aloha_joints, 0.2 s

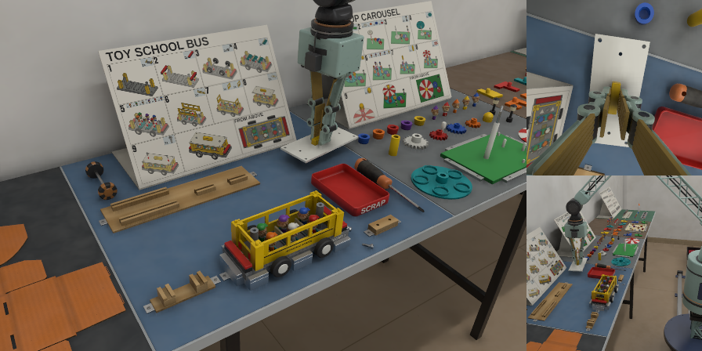R joints 77 42 94 0 44 92, 220 -810 61, 1 0 -100, -19 98 -1, 13. Torso joints 22. Base. Camera 860 -19 579, -44 -72 -54, -86 51 2
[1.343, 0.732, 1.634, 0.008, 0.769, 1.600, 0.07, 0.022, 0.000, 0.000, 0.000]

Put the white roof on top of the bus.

[1.318, 0.678, 1.640, 0.009, 0.821, 1.638, 0.04, 0.022, 0.000, 0.000, 0.000]
